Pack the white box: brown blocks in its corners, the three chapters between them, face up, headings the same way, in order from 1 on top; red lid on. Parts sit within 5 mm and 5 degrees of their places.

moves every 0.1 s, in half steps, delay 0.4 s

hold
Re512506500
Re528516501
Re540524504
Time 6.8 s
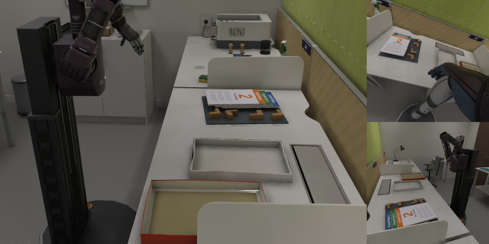C525 R441601671491593536592522467080t513490603i518589604m503590605r489590602l476588586e436533601

R501502503
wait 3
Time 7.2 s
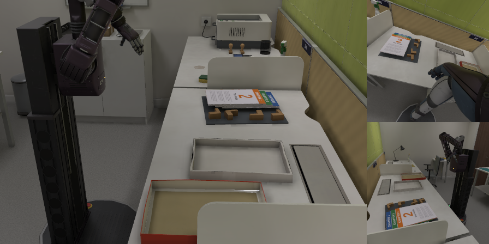C525 R441601671491593537592522467080t513490603i518589604m503590605r489590602l476588586e438534601

hold
hold
B500500502
B501500508
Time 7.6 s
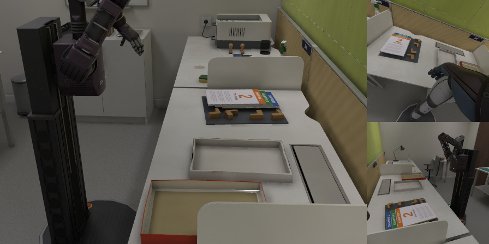C525 R441601671491593537592522467080t513490603i518589604m503590605r489590602l476588586e442536602

B502500517
B503499527
R502500501 B504499536
B505499544
B506499553
B506498560
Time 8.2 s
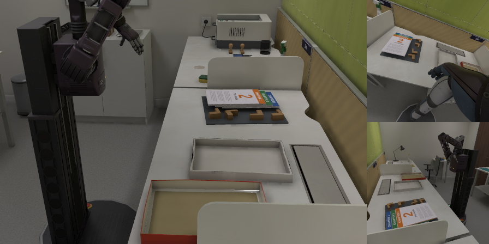C525 R440601673490593536592522469080t513490603i518589604m503590605r489590602l476588586e443536603

B507498566
B508499571
B509499576
B509498581
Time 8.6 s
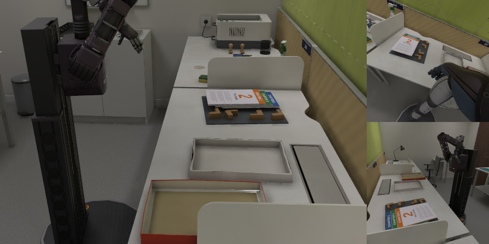C525 R437601679486593535596522480080t513490603i518589604m503590605r489590602l476588586e449536610

B509498583
B509499584
B509499585
B509498585
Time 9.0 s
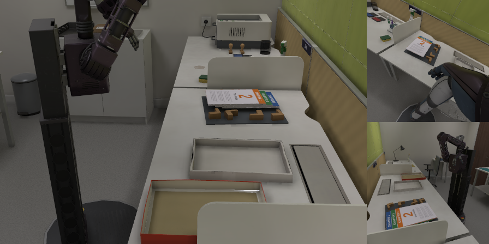C525 R431601688479593531598522500080t513490603i518589604m503590605r489590602l476588586e456536623

B509498584
B509498580
B508499577
B508499572
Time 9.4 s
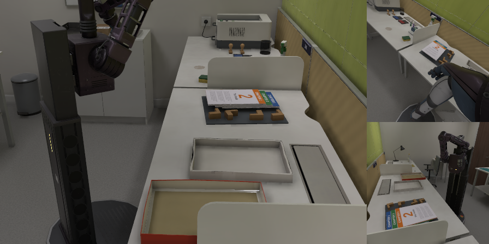C525 R421601698472593525595522524080t513490603i518589604m503590605r489590602l476588586e461536641

B507499568
B507498561
B506498553
B505499546
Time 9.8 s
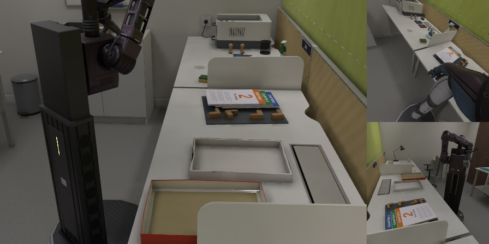C525 R409601704467593518586522545080t513490603i518589604m503590605r489590602l476588586e461536658

B504499539
B503499529
B502499519
B501500510
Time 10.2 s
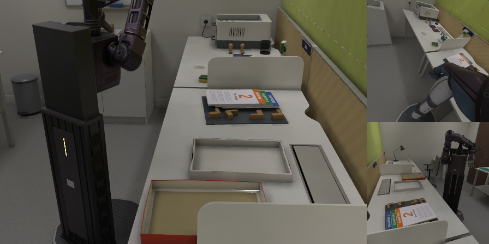C525 R400601707464593512577522560080t513490603i518589604m503590605r489590602l476588586e459536671

hold
hold
hold
hold
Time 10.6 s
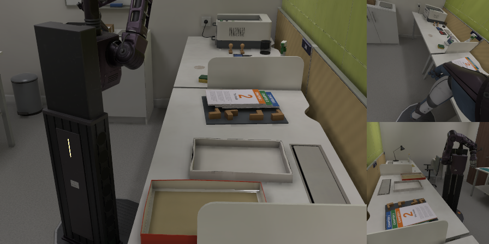C525 R394601708463593508571522567080t513490603i518589604m503590605r489590602l476588586e457536678

R500506500
R500520500e500518500
R497538501e499536502
R497550501e499548502
R499552502e499548502
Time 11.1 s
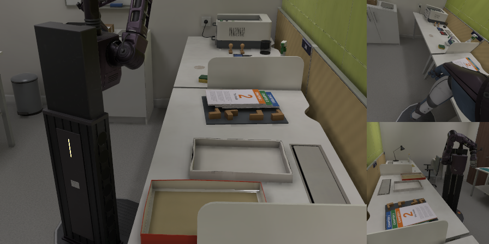C525 R394601708463593508571522567080t513490603i518589604m503590605r489590602l476588586e457536678

R500546500e501546498
R500532500e503540495
hold
hold
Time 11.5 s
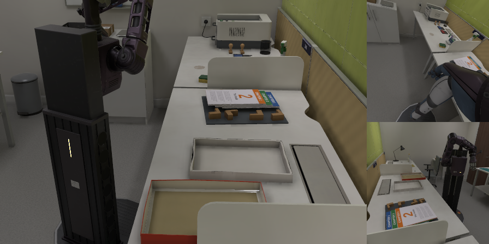C525 R394609708463593508571522567080t513490603i518589604m503590605r489590602l476588586e457542678

hold
hold
hold
hold
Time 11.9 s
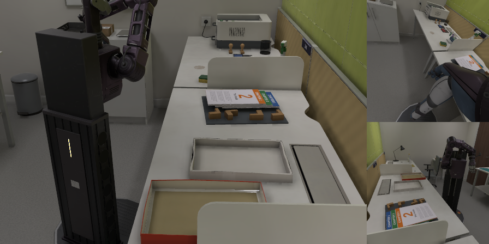C525 R394614708463593508571522567080t513490603i518589604m503590605r489590602l476588586e457549678

hold
Ri501500500r500489501l500497502
Rm501500500r500467495l501480506
Ri502500500m502500500r501449473l505453495
Rr502458459l506450470
Rr502481461l504470461
Rr501496482l501493471
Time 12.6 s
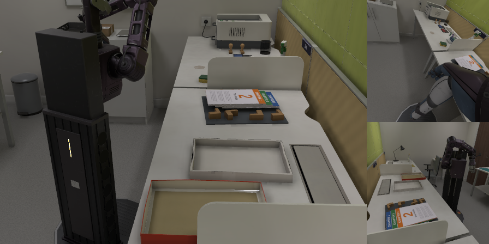C525 R394614708463593508571522567080t513490603i518589604m503590605r489587603l476587586e457549678

hold
Rr500500498
Rr500501497
R499496502499496502500l500500499
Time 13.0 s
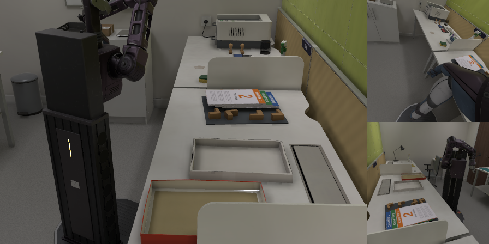C525 R394614708463593508571522567080t513490603i520589604m505590605r491534563l482532562e457549678

R499492506499492506500r500500499
R499486509500488512500e536520513
R503482514499484516500e549528519
R507476519500480519500e563536520
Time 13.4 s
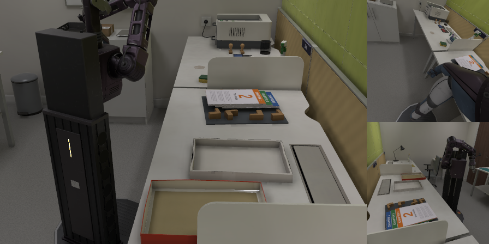C525 R394614708463593508571522567080t513489603i520589604m505590605r492534557l482533551e457549678

R514472523502478523500e573546522
R521468530505476526500e583560521
R533468537508476529500e593574518
R547468546512476531500e599588512
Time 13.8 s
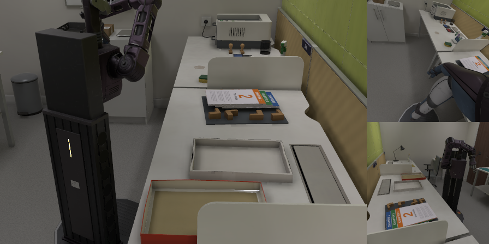C525 R394611710457590505564527572080t513489603i520589604m505590605r492534556l482533550e463552680

R563474551514480530500e601602504
R580482557518486528500e600610491
R599496561522492525500e596622477
R616510560525498520500e593628461
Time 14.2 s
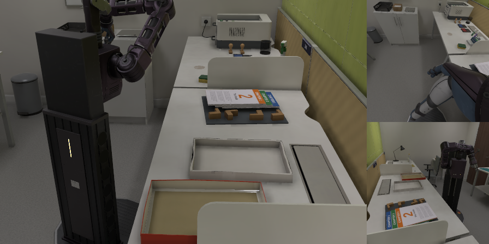C525 R398605715442581499546534582080t513489603i520589604m505590605r492534556l482533550e479563684

R634530557527504514500e583634446
R648550550526510507500e573634428
R661570541524516496500e561626413
R667588524520520487500e548614396
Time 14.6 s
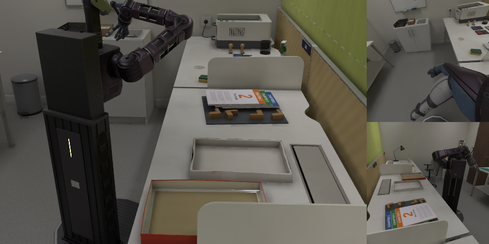C525 R413601726427568500530531590080t513489603i520589604m505590605r492534556l482533550e499585683

R668602506514522478500e537598384
R670614483508524468500e525582377
R664618463504522460500e513560374
R655620443496518453500e504542376
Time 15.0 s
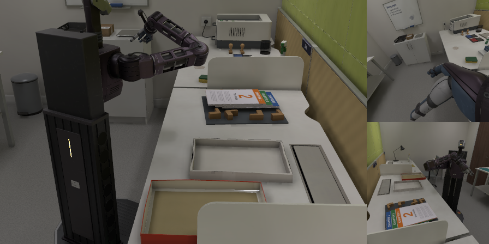C525 R442609737424563516533517593080t513489603i520589604m505590605r492534556l482533550e514611669

R646612428488514450500e498520379
R633602418482512446500e494502388
R619586411477506446500e491484400
R604572409474500446500e489474415
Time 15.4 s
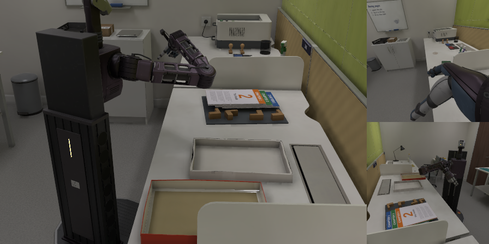C525 R477631735441574531549502587080t513489603i520589604m505590605r492534556l482533550e519628646

R591558411472496450500e488468429
R580544418473494453500e488466440
R566532428473492457500
R552522438474492463500
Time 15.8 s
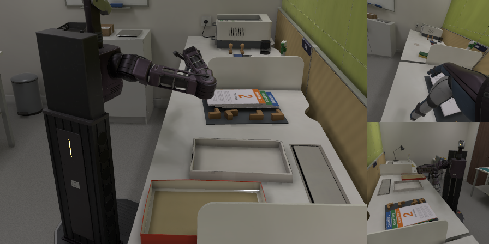C525 R505653720472593526554493584080t513489603i520589604m505590605r492534556l482533550e518629624

R542514448477492469500
R531508461481492477500
R522504472486494484500
R512502484490496489500
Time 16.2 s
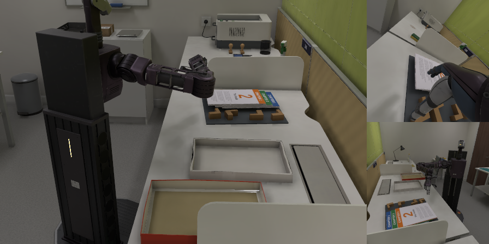C525 R523662702503600508548491587080t513489603i520589604m505590605r492534556l482533550e516622611

hold
R498500499
hold
hold
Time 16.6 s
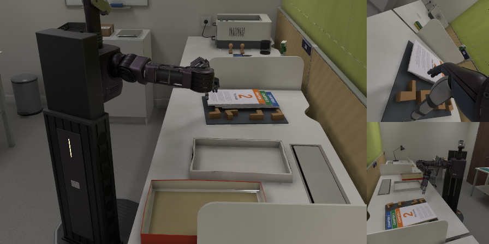C525 R531664693520598496542495591080t513489603i520589604m505590605r492534556l482533550e515616607

hold
hold
hold
R498498503
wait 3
R536506494497490493500t500509501i500488501m500491500
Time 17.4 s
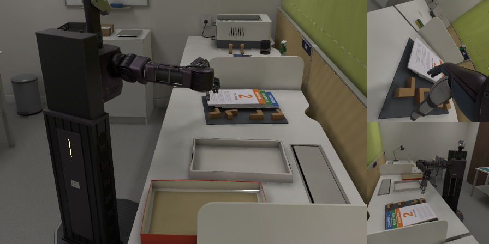C525 R531665692523597494541496591080t513489603i520589604m505590605r492534556l482533550e514615606

R574514487496480488500t500512501i500485501m500488500
R599518481493476484500t500514501i500487500m500488500
R601518481494474482500t500512500i500490500m500488500
R600516482494474482500t500506500i500495500m500489500
